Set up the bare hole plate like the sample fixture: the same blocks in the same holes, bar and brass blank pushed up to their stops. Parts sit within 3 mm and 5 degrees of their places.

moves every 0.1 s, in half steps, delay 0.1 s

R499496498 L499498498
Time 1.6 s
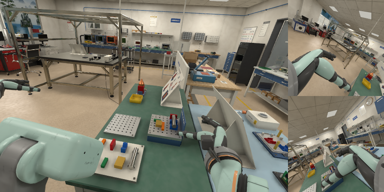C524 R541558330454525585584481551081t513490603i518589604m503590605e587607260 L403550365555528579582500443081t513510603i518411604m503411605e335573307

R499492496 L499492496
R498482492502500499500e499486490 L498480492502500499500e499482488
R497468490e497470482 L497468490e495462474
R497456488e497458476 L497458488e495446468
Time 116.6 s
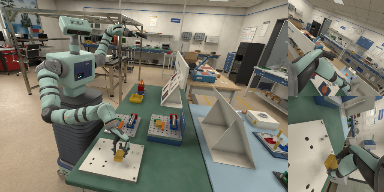C524 R483622362490586450598500481019t513516604i513560605m506537555e393599396 L497505538570528435432500427081t513510603i518411604m503411605e416504613

R471486592m500501499
R469494597
R469496599
R469496602
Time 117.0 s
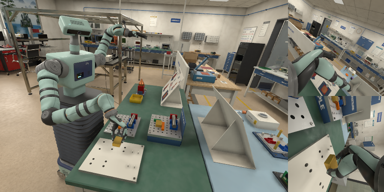C524 R478619381491586449598499482020t513516604i513560605m506537553e390606399 L497505538570528435432500427081t513510603i518411604m503411605e416504613

R469498602
R469498599501498501500
R469496599
R469496599
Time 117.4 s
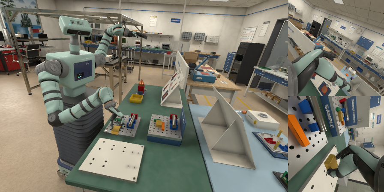C524 R472619403492586449599499483020t513516604i513560605m506538553e390615409 L497505538570528435432500427081t513510603i518411604m503411605e416504613

R471496598499500501500
R472498594
R474504581e503524560
R479508563
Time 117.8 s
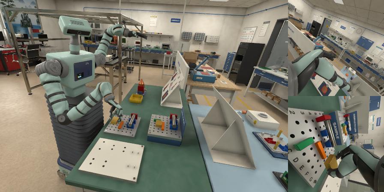C524 R466619424492585449599500484020t513516604i513560605m506538553e392623424 L497505538570528435432500427081t513510603i518411604m503411605e416504613

R487516539
R492524518
R496520504
R497512500
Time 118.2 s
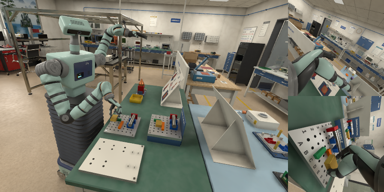C524 R463624434491585449599500483020t513516604i513560605m506538553e391625429 L497506538570528435432500427081t513510603i518411604m503411605e416504613

R499506501
R499502501
hold
hold
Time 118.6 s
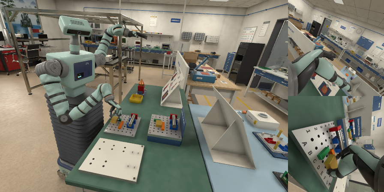C524 R463626434491585449599500483020t513516604i513560605m506538553e389626428 L497506538570528435432500427081t513510603i518411604m503411605e416504613

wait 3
R497496500
hold
R499496499
hold
R497496500
hold
R500500500496500501500
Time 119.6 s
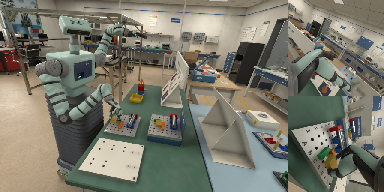C524 R463626434491586449599500483020t513516604i513560605m506538553e389626428 L497506538570528435432500427081t513510603i518411604m503411605e416504613

R500506500491500503500
R500506500
R499506501
R499508501
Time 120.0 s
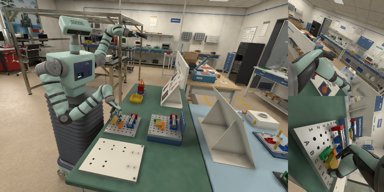C524 R464628433490583446599501483020t513516604i513560605m506538553e390625428 L497506538570528435432500427081t513510603i518411604m503411605e416504613

R499508501
R497506503
R498504504t501515497m500500499
R498502504
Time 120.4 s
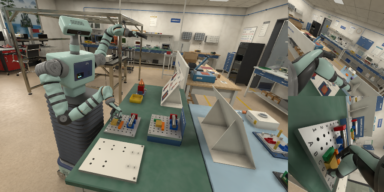C524 R464631434490583446599501483020t513516604i513560605m506538553e389625427 L497505538570528435432500427081t513510603i518411604m503411605e416504613

R498500504
hold
hold
hold
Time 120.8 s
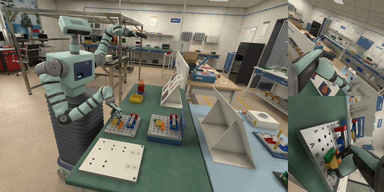C524 R464631435490583446599501483020t513516604i513560605m506538552e389625427 L497506538570528435432500427081t513510603i518411604m503411605e416504613

R497496500
hold
hold
hold
R497496500
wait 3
R497500500500500497500t502511498i501489498
R499500499500498497500t500504500i500496500
R499498499502498496500t500499500i500501500
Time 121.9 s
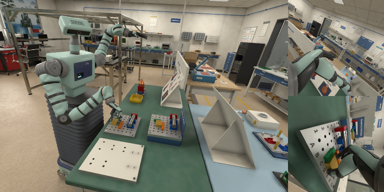C524 R464631435491583446599500483020t513516604i513560605m506538552e388626427 L497505538570528435432500427081t513510603i518411604m503411605e416504613

R497498497503498494500t500499500
R497496497505496490500t500498500i500502500
R496494498506494486500t500498500i500502500
R492492497509490481500t500498500i500503500
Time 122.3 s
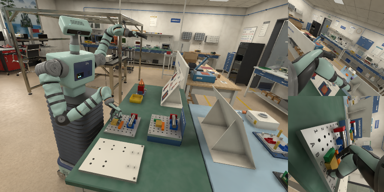C524 R464631435496585447599496486023t513514605i513562605m506538552e387625424 L497506538570528435432500427081t513510603i518411604m503411605e416504613

R492490497512488475500
R492490497512488472500i500502500m500499504
R492492497512488475500t500501500m500499505
R496494496508490482500t500501500m500500505
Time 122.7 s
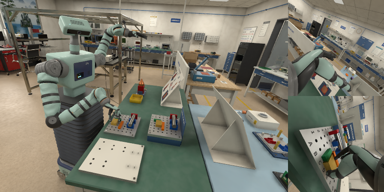C524 R463630434515588454597479493026t513512605i513564605m506537553e379623414 L497505538570528435432500427081t513510603i518411604m503411605e416504613

R503494497506494489500m500500505
R508496500m500500505
R513496499500500497500e512492492
R516496499
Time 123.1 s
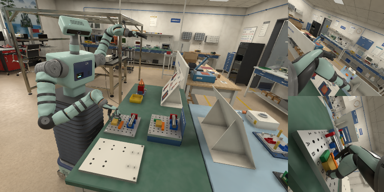C524 R464629434526588459595470496026t513512605i513565605m506536560e375620409 L497505538570528435432500427081t513510603i518411604m503411605e416504613

R516498499
R513498499
R510498499
R507496499
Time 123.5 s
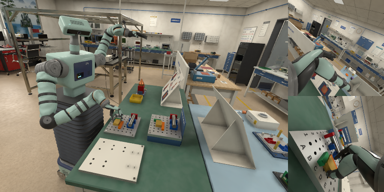C524 R468629434526587459595470496026t512512605i513565605m506537562e378619408 L497505538570528435432500427081t513510603i518411604m503411605e416504613

R503496500
Rt501502500
R500498500
hold
Rt501503500
Rt501500500i500503500
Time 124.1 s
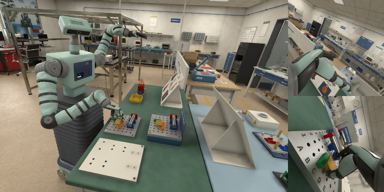C524 R469629434526587459595470496027t513512605i513565605m506537562e379619408 L497505538570528435432500427081t513510603i518411604m503411605e416504613

R494496500503500500500t501494500i500509500
R490492501503498500500t501486500i500514500
R490484501t500486500i500512500
R494476500t499492500
R497464497
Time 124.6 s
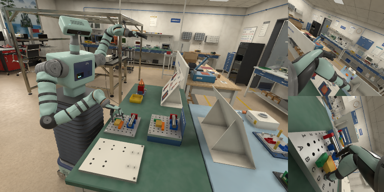C524 R468628434526588460595470497044t513500605i513578606m506537562e378619408 L497506538570528435432500427081t513510603i518411604m503411605e416504613

R496452493
R492440483500494503500e513482482
R486432470498488504500
R476436448497486506500
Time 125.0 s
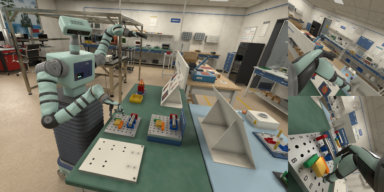C524 R467618432527588461596471499048t512498605i513580606m506537562e381617407 L497506538570528435432500427081t513510603i518411604m503411605e416504613

R470448430495484507500
R465462418495484507500
R462474415495484507500
R465480418494484505500
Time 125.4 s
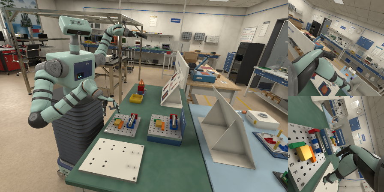C524 R461607418527588462596475511048t512498605i513580606m506537562e373607394 L497505538570528435432500427081t513510603i518411604m503411605e416504613

R467482424494486505500
R471484434496488504500
R477486445497490503500
R483490461497494503500
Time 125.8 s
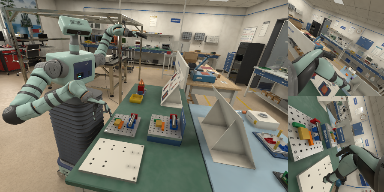C524 R454603401528588462595480523048t512498605i513580606m506537562e357595385 L497505538570528435432500427081t513510603i518411604m503411605e416504613

R487492474497496503500
R493494487
R497496497
hold
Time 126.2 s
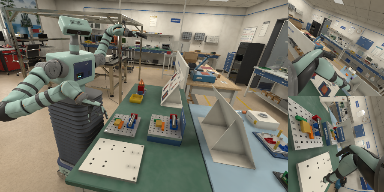C524 R451602394528588462595482527048t512498605i513580606m506537562e352591384 L497505538570528435432500427081t513510603i518411604m503411605e416504613

hold
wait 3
R498496504
hold
hold
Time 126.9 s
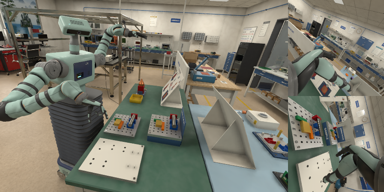C524 R451602395528588461595482527048t512498605i513580606m506537562e352591384 L497505538570528435432500427081t513510603i518411604m503411605e416504613

R499498501
hold
R501498501t500504500i500495500
R507500505t500510500i500490500
R514502509t500510500i500489500
R519504512503502500500t500509500i500490500
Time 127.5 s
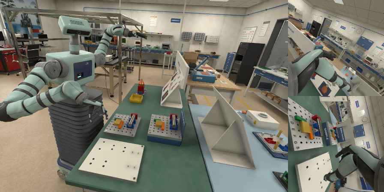C524 R453603395528588461595482527038t512504605i513573606m506537562e353591384 L497505538570528435432500427081t513510603i518411604m503411605e416504613

R528504515504504499500t500508500i500489500
R536508521509506497500t500508500i500495500
R542512524511508498500t500508500i500495500e550532519
R547514527513510496500t501501499i501494499
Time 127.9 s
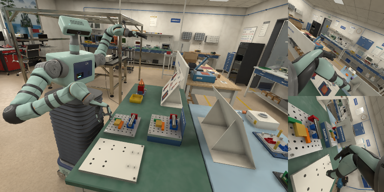C524 R460605399527590465596480522023t512514605i513563606m506537562e360595385 L497505538570528435432500427081t513510603i518411604m503411605e416504613

R554514529513512496500t500500499i500498500
R561516533514512495500t500501500i500499500
R564518534514514492500t500503500i499502500
R564518534514514492500
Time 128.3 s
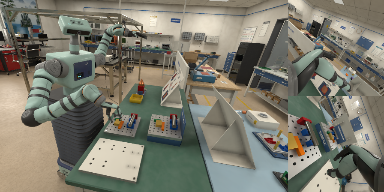C524 R473609405527592472596475511020t513516604i513560605m506537562e374602390 L497505538570528435432500427081t513510603i518411604m503411605e416503613

R562518535514514492500
R562518535514514492500
R554522529514512492500
R540530523513510491500
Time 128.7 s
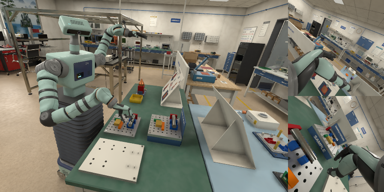C524 R488614413529594480595470497018t513518604i512561605m506537562e387608400 L497505538570528435432500427081t513510603i518411604m503411605e416503613

R525536515509510492500
R508540509506508495500
R500532508504504496500
R499518514
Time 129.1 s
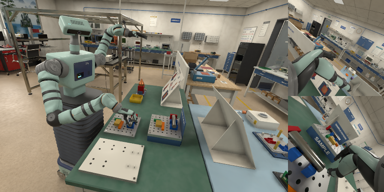C524 R493623416532593484594466489018t513518604i512561605m506537562e390613406 L497505538570528435432500427081t513510603i518411604m503411605e416504613

R499506517
R499500514
R500498508
R500496506
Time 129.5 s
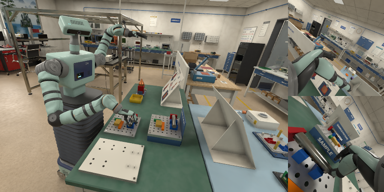C524 R493625419532593484593466489018t511518604i512561605m506537562e389615409 L497505538570528435432500427081t513510603i518411604m503411605e416504613

R498496504
Rt502500500
hold
Rt503500500
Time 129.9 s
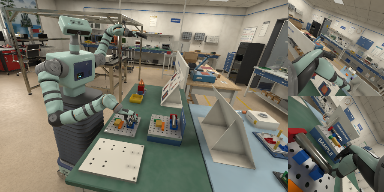C524 R493624419532593484593466489018t511518604i512561605m506537562e390615409 L497505538570528435432500427081t513510603i518411604m503411605e416504613

hold
R499496499t503493500i500506500
R497494494503500500500t503486500i500511500
R496488493t503481500i500513500
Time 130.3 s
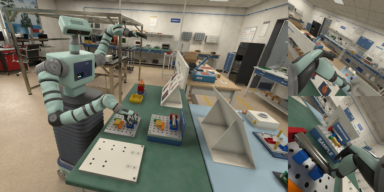C524 R493624419532593485593466489023t513515604i512564605m506537562e390615409 L497505538570528435432500427081t513510603i518411604m503411605e416504613

R496480496t502485500
R494470497t499495500
R489458494t498502500
R478448488496496501500
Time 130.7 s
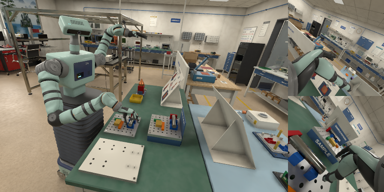C524 R492620418532594486593466489043t514500604i512575605m506537562e390614408 L497505538570528435432500427081t513510603i518411604m503411605e416504613

R463444480490490507500
R446448471486486508500
R431458461481484509500
R420470455481484509500
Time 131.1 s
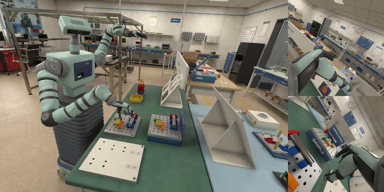C524 R483609413530593480595469499040t513503605i512575605m506537562e387609401 L497506538570528435432500427081t513510603i518411604m503411605e416504613

R415478453481484509500
R417482452480482508500
R421484456480484508500
R429486462481486506500
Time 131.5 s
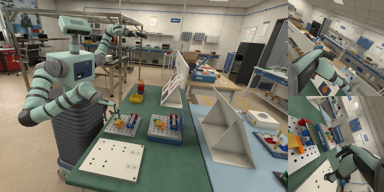C524 R465604402528591470596476515040t513503605i512575605m506537562e371602390 L497505538570528435432500427081t513510603i518411604m503411605e416504613

R440488468486488505500
R454492474490492504500
R465492480491494503500
R478494488494496503500
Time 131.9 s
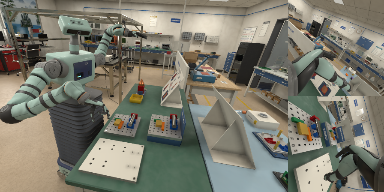C524 R453602396528589463595481525040t513503605i512575605m506537562e356595385 L497505538570528435432500427081t513510603i518411604m503411605e416504613

hold
hold
hold
hold
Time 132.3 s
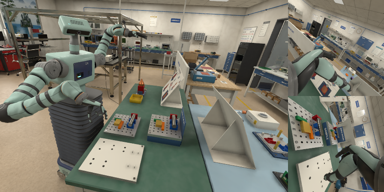C524 R451602395527588462595482527040t513503605i512575605m506537562e353593385 L497505538570528435432500427081t513510603i518411604m503411605e416503613

hold
hold
hold
hold
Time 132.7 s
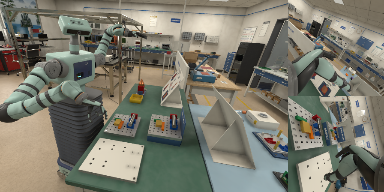C524 R451602395527588462595482526040t513503605i512575605m506537562e353593385 L497505538570528435432500427081t513510603i518411604m503411605e416503613

hold
hold
hold
hold
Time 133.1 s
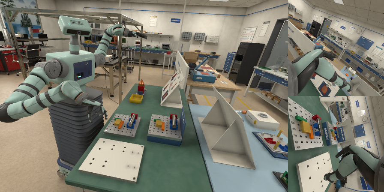C524 R451602395527588462595482526040t513503605i512575605m506537562e353593385 L497505538570528435432500427081t513510603i518411604m503411605e416503613

done
